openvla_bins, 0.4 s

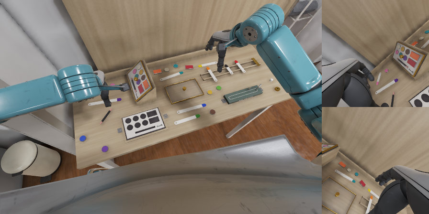R 204 -190 580, 0 48 88, -19 -86 47, 96, tips 15 -12 123, 21 106 124, 4 106 125. L -192 -43 536, 0 49 87, 36 81 -45, 37, tips 16 -10 118, 16 -79 111, 6 -44 74. Base. Camera 710, 0 -48 -88

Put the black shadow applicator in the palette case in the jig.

128 128 128 128 128 128 255 128 128 128 128 128 128 128 128 128 112 140 164 129 112 98 41 129 118 126 129 134 129 128 128 128 128 128 128
